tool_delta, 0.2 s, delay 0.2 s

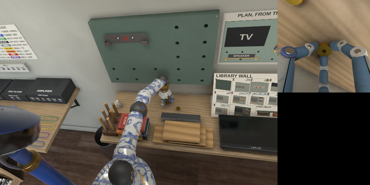R -4 1168 951, 2 100 6, -100 2 5, 26, tips 0 -21 147, 19 11 147, -17 10 147. Base. Camera 1186, -13 73 67, 98 18 0

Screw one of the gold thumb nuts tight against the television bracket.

R500500500500500500484t500506498i493496497m507496497
